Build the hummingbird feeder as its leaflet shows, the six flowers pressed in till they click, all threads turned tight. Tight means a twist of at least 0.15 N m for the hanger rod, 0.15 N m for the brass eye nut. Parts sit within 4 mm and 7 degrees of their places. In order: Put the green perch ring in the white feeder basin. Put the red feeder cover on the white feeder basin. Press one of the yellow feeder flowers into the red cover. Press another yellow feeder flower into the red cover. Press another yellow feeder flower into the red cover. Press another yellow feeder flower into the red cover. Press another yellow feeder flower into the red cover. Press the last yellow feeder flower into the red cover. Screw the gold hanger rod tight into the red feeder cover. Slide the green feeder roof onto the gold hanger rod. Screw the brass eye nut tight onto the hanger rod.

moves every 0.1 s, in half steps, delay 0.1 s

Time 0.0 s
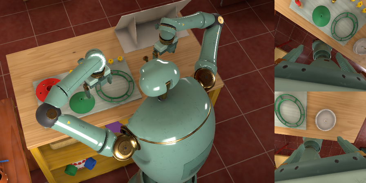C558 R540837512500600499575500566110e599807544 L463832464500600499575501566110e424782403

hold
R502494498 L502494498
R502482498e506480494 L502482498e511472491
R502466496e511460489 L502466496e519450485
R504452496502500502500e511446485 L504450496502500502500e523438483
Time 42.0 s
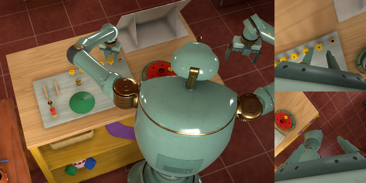C558 R621807486500600499599500486110e681774453 L470888550498600500596502474043e440805491

hold
hold
hold
L502508500
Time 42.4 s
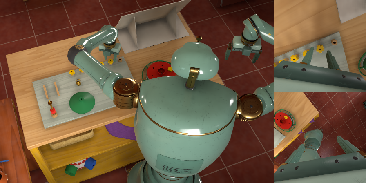C558 R621807486500600499599500486110e681773453 L470889550498600500596502474043e440805491

L502518500
L502522500
L500520500
L500512498
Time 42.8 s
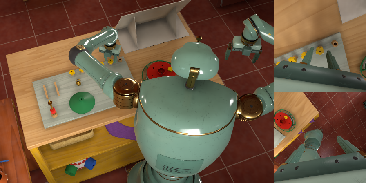C558 R621807486500600499599500486110e681773453 L470893551498600500597502474043e442807492

hold
hold
L500498500500500500460
L500500500500500500460
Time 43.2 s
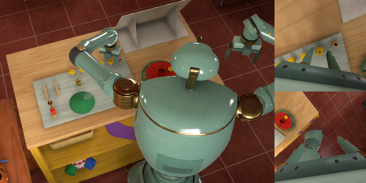C558 R621807486500600499599500486110e681773453 L470893550498600500597502474037e442807492

L500500500500500500463
hold
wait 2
L500480498e496484500
L502458498
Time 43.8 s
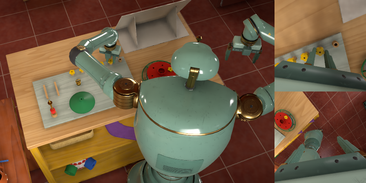C558 R621807486500600499599500486110e681774453 L470892550498600500596502474028e442806492

L520436493
L541434484
L570454474
L592480465
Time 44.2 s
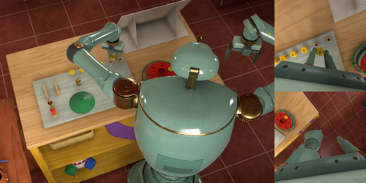C558 R621807486500600499599500486110e681773453 L478881548498600501597502474028e440801491

L602496462
L604498460498500498500
L604498460e540494532
L602498462e550492537
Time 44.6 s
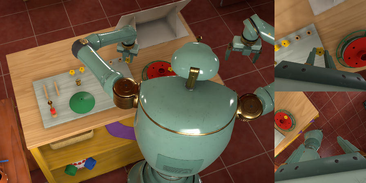C558 R621807486500600499599500486110e681774453 L499880540498600500597502474028e447800497

L602500462
L604500462498502498500
L602500460
L602498462
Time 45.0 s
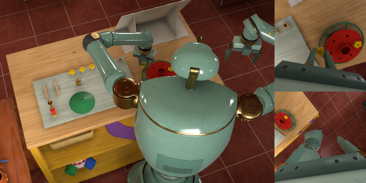C558 R621807486500600499599500486110e681774453 L521880533498600500596502473028e460800505

L602498462
L602500462
L596504463
L586510467
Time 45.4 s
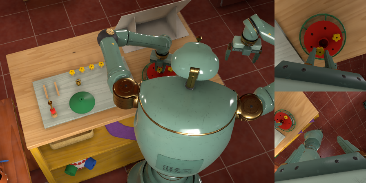C558 R621807486500600499599500486110e681773453 L542881525498600500596502473028e477800511

L559522477
L533530488
L512522495
hold
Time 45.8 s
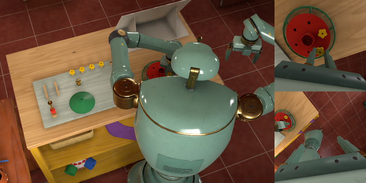C558 R621807486500600499599500486110e681774453 L551886522498600500596502473028e485804512

hold
L498498500
hold
L500506502
L500514502
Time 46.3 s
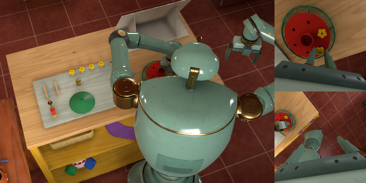C558 R621807486500600499599500486110e681774453 L551887522498600500596502473028e485804512

L500520502
L500518500
L500512500
hold
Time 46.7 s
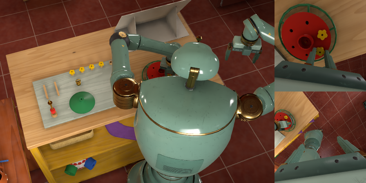C558 R621807486500600499599500486110e681774453 L551890523498600500596502473028e486807512

hold
hold
L500506498
L500516498
L500520498
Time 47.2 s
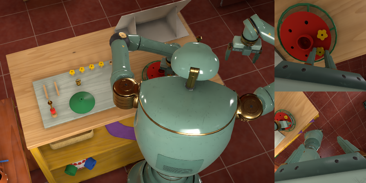C558 R621807486500600500599500486110e681773453 L551891523498600501596502473028e486807512

L500522498
L500522498498500500500
hold
hold
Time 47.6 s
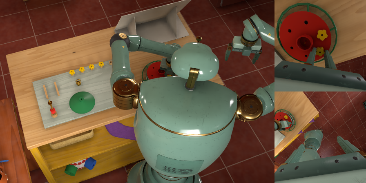C558 R621807486500600500599500486110e681774453 L551891523498600501596502473028e486808511

L500510498
L500502498498500500510
L500498498498500500509
hold
hold
